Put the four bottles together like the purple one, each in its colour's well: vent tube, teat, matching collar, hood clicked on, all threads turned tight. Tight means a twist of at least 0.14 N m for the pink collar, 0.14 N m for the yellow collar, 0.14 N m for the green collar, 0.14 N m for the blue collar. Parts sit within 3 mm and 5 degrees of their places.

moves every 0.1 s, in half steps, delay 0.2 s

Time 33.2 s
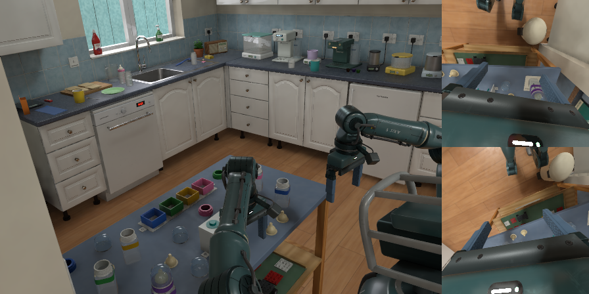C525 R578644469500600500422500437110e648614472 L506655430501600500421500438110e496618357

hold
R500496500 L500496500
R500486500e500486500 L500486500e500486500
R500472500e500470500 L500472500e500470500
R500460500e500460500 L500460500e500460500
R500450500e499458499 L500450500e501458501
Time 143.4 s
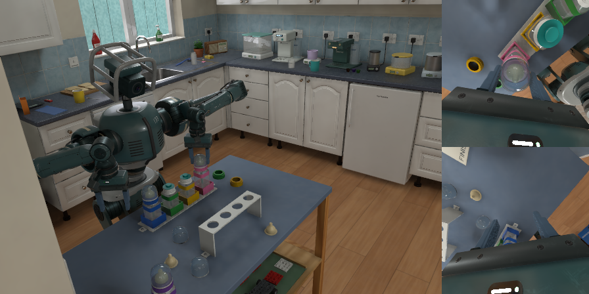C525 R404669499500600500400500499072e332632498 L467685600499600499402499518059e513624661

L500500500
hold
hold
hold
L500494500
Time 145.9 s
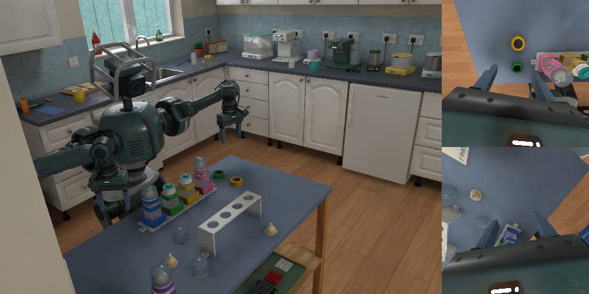C525 R404669499500600500400500499072e332632498 L505666620500600500422499437072e504631693

L528510514500470500500
L516512506500480500500
L506510503
hold
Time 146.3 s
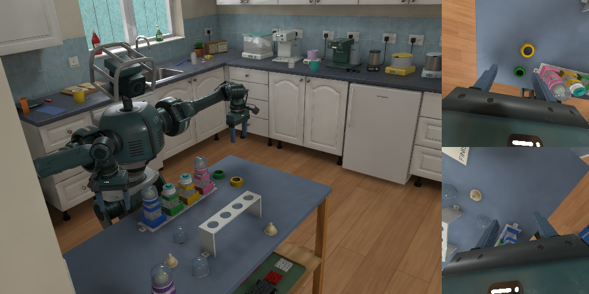C525 R404669499500600500400500499072e332632498 L512668624500600500438500422072e503633695

L500502500
hold
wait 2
B499496500
B499488500
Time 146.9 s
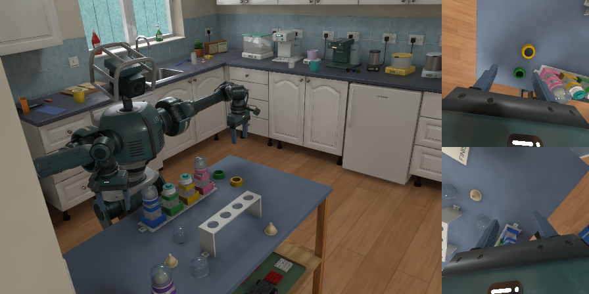C525 R404669499500600500400500499072e332632497 L512669624500600500438500422072e503633696

B499480500
B499474500
B499471500
B499470501
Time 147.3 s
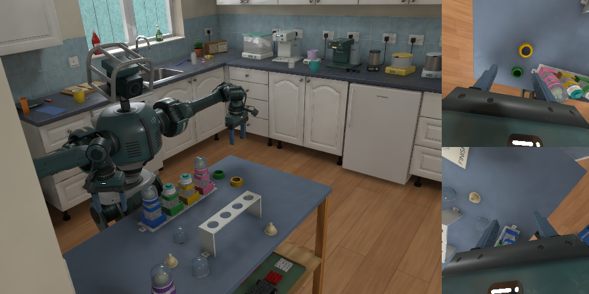C525 R401669496500600500400500499072e328632494 L509669621500600500438500422072e499633692

B498472501
B498476500
B499482500
B500489500
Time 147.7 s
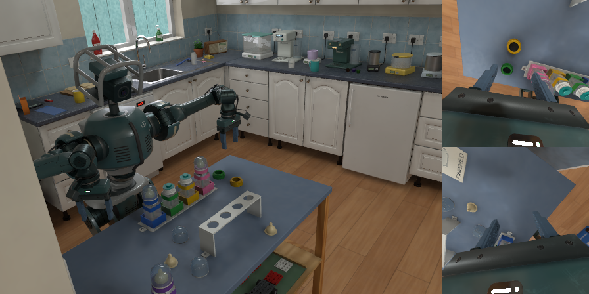C525 R391669485500600500400500499072e318632483 L499669610500600500438500422072e488633681

hold
hold
hold
hold
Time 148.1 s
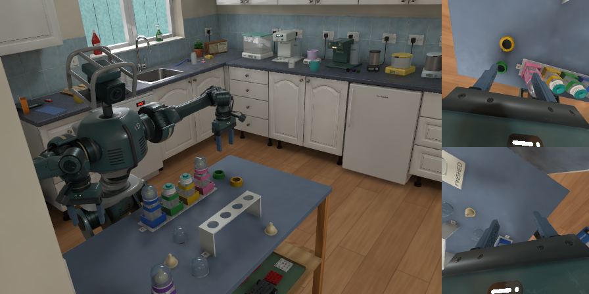C525 R388669482500600500400500499072e316632481 L496669607500600500438500422072e487633679

hold
hold
hold
R513506501 L505504488497500497500
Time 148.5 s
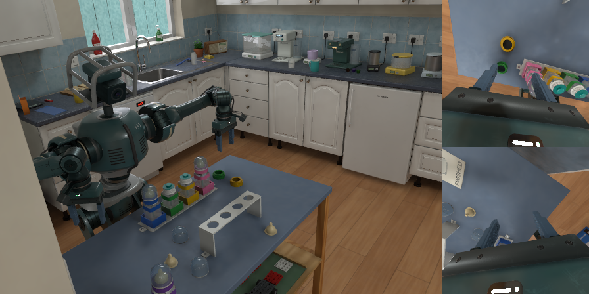C525 R388669483500600500400500499072e316632481 L496669607500600500438500422072e487633679

R528516501500500500484 L511508473497500494484
R551528503 L523514451497500494500
R573538506 L532520429494500495500
R588546507 L538526416494500495500
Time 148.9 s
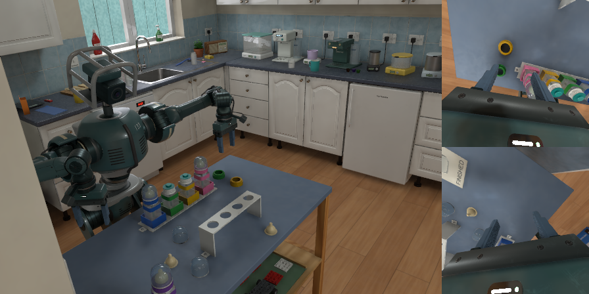C525 R394672483500600500400500499062e321630479 L499670601503600498438500422059e489632675

R594550509 L541528410495500493500e529484426
R597552509 L542528406495500493500e526484421
R598554508500498497500 L543528404494500495500e521488420
R597552509 L543528404494500495500e517492418
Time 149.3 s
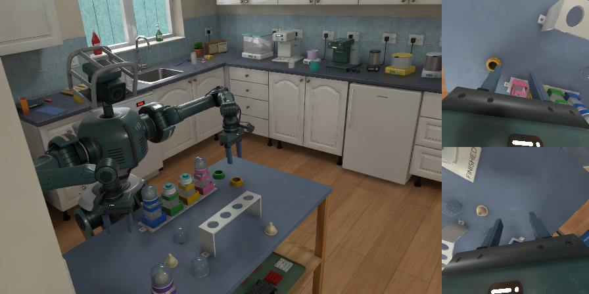C525 R415683485500600500400500498056e341627475 L507676582507600495438500422056e495628659

R595550508 L543528404494500492500
R591550507 L543528404494502492500
R582550507 L543528404495502493500
R560546505 L543528404495500493500
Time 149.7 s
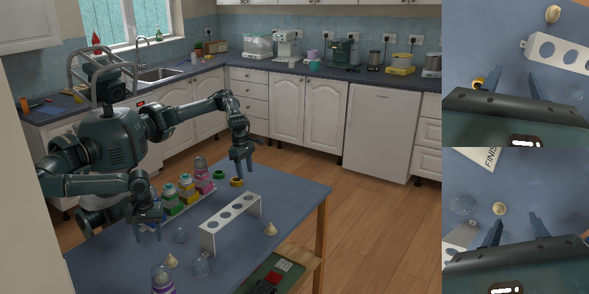C525 R433693486500600501400500498056e357628475 L515682563511599491438500422056e498628645

R534540501 L540526404493500493500
R517530499 L540526404493500493500e487516407
R506518500 L542528406494500492500e478516405
R500506500 L540536414494500492500
